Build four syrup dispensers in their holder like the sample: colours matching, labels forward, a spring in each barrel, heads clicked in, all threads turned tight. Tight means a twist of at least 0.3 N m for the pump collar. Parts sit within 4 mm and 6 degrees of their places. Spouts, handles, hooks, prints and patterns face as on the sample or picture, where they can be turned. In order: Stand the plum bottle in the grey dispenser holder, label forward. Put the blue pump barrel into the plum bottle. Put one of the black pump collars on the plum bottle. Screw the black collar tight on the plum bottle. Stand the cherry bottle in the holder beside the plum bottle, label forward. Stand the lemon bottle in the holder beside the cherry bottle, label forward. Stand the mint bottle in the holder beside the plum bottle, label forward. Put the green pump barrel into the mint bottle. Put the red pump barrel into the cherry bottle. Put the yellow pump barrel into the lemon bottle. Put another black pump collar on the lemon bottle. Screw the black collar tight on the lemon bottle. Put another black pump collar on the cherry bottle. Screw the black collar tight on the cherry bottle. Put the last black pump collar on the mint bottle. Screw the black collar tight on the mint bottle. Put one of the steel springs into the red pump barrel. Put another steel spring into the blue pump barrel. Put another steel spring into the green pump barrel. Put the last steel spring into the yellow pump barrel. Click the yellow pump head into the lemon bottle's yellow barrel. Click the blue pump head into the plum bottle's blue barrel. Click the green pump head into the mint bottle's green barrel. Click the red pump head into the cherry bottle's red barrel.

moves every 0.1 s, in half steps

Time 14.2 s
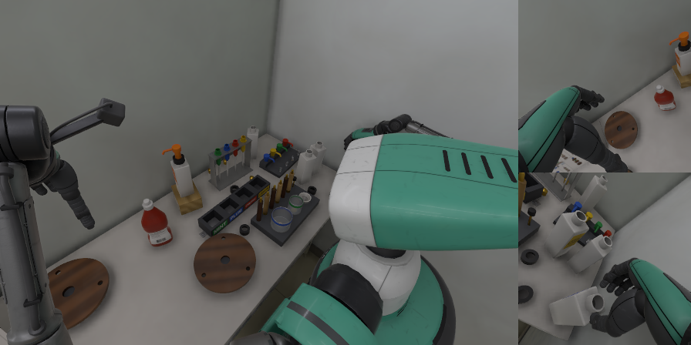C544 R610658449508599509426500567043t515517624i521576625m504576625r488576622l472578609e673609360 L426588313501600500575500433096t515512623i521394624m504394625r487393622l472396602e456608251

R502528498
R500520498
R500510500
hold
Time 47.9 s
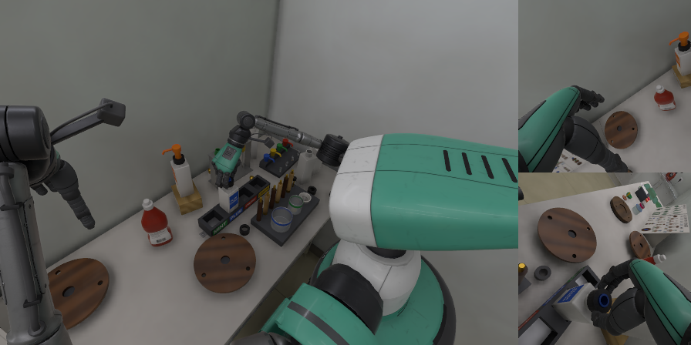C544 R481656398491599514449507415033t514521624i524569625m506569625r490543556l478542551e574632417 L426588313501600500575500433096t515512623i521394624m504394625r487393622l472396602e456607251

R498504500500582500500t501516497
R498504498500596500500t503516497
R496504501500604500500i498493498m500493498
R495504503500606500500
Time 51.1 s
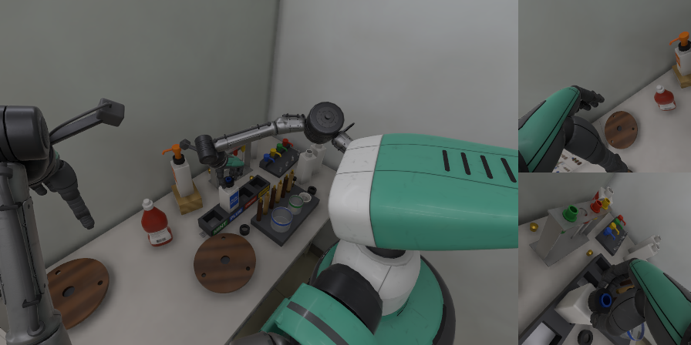C544 R482657398506600493540504591041t514518625i524573625m506574625r490543556l478542551e550591395 L426588313501600500575500433096t515512623i521394624m504394625r487393622l472396602e456607251

R502502498504388507500t500498500i500504500r500498506l501498505
R504502497502386508500r500499504l501499504e585472554
R504502497502386510500r500499506l501499506
R504502497500388510500r500499505
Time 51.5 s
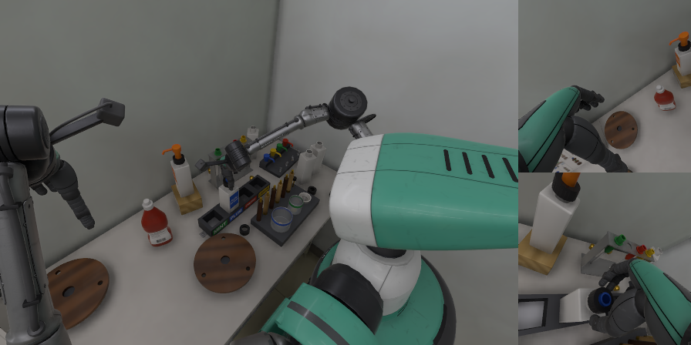C544 R482657398503600500459501591046t515515625i524577625m506577625r490541562l479540556e567585405 L426588313501600500575500433096t515512623i521394624m504394625r487393622l472396602e456607251

R502502498497388505500l500499503e591522557
R502502500496390501500
R500502502498398500500r500500501l500500501
R500502502498408502500e545542530
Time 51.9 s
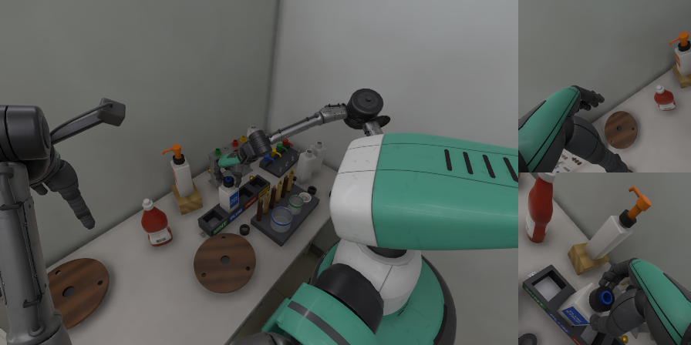C544 R482658398501600501406500534046t514515625i524577625m506577625r490540565l478539559e584592416 L426588313501600500575500433096t515512623i521394624m504394625r487393622l472396602e456607251

R498500502496414501500
R498500502496416501500
R498500500498416500500e494584522
R500502500498410498500e475602515
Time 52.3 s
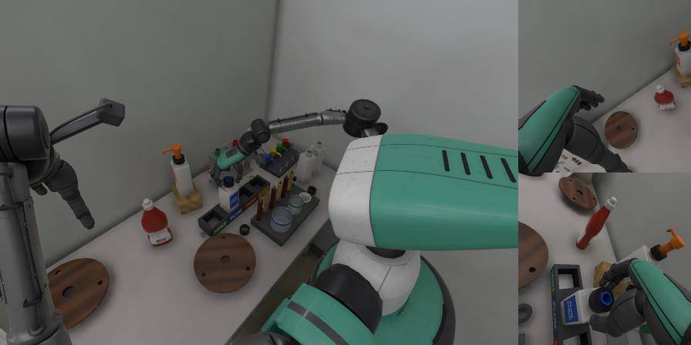C544 R481657398500600501404500473046t514515625i524577625m506577625r490540566l478539559e587604420 L426588313501600500575500433096t515512623i521394624m504394625r487393622l472396602e456607251

R500502502498400498500
R500502500498400500500
R498500498498412500500
R500500498498440500500
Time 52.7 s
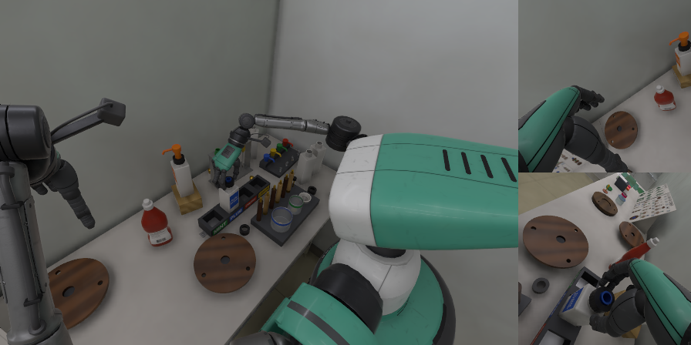C544 R481658398500600500443500418046t514515625i524577625m506577625r490540566l478539559e575617419 L426588314501600500575500433096t515512623i521394624m504394625r487393622l472396602e456607251

R500498498500474500500
hold
hold
R502500500500500500500
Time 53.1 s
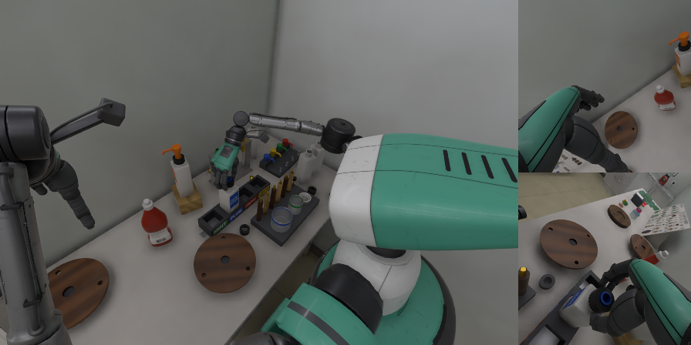C544 R481658398500600500453500412046t514515625i524577625m506577625r490540566l478539559e572617417 L426588313501600500575500433096t515512623i521394624m504394625r487393622l472396602e456607251

R500500500
Rt501504500i500497500m500497500
R500500500500502500500t501506500i500495500m500495500
Ri500495500
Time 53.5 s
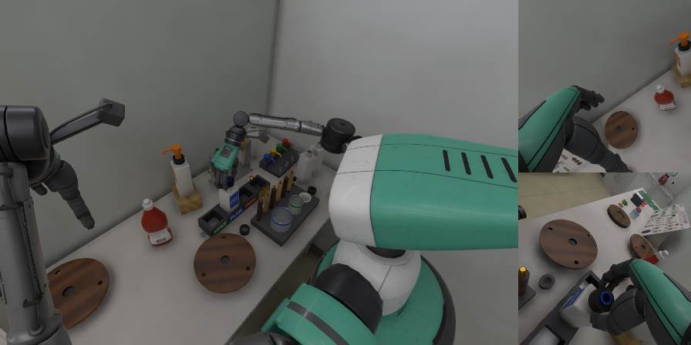C544 R481658398500600500452500412039t515519625i524573625m506573625r490540566l478539559e572617417 L426588313501600500575500433096t515512623i521394624m504394625r487393622l472396602e456607251

R500500500500504500500t500505500i500495500m500495500
R500500500500504500500t500505500i500495500m500495500
R502500500500504500500t500500499i499500500m500495500
R502500500500508500500t500505499i499499500m500499500
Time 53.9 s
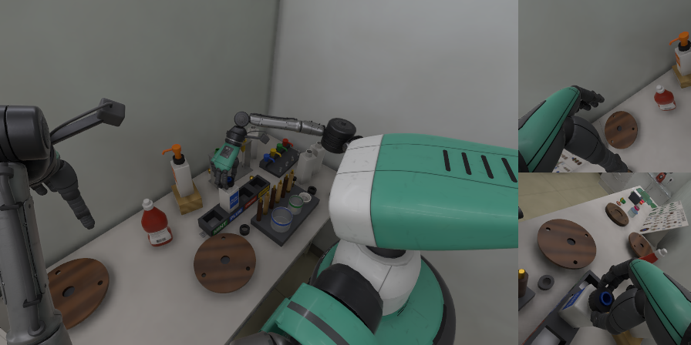C544 R481658398500600500450500414035t515520625i524571625m506570626r490540566l478539559e573617418 L426588313501600500575500433096t515512623i521394624m504394625r487393622l472396602e456607251

R500500500500528500500t501511498i499496499m500497499r500500498l501500498
R500500502502552500500t501516497i500493499m500495498r500500497e540484514
R500500502502576500500t501512498i500495499m500495498l501500497
R502500500500594502500t502512498i499494499m500494498r500500497
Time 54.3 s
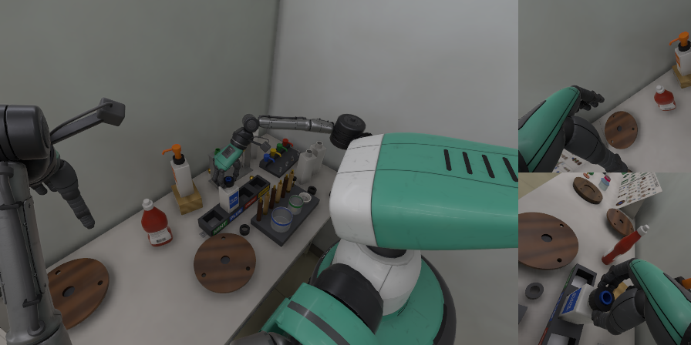C544 R481658398501600501418501443033t514522624i524571625m506570625r490540563l479539557e581615420 L426588313501600500575500433096t515512623i521394624m504394625r487393622l472396602e456607251

R502500500500596502500i499493499r500500497l501500497e551456508
R500498500500594500500t503515497i499492498m500493498r500500497
R500500500498592500500t502516496i499491498m500492497r500500497l500500498
R500500500498592500500r500501497l500500498
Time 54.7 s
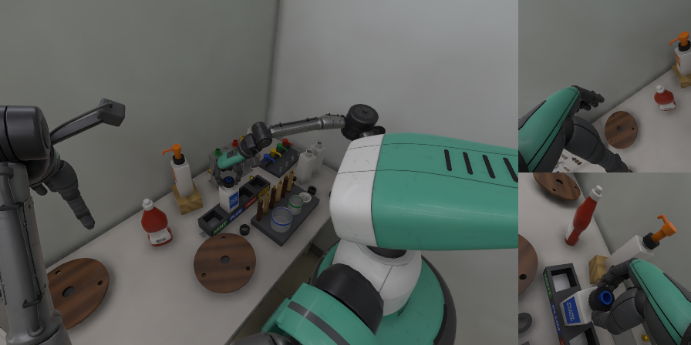C544 R482658398500600500400500507032t514522624i524570625m506569625r490540559l479539554e588606421 L426588313501600500575500433096t515512623i521394624m504394625r487393622l472396602e456607251

R500500500500594500500t503517496l500501498
R500500500502600500500m500493498r500501498e454462477
R500498500502604500500
R498498500502606500500r499501499l500501499
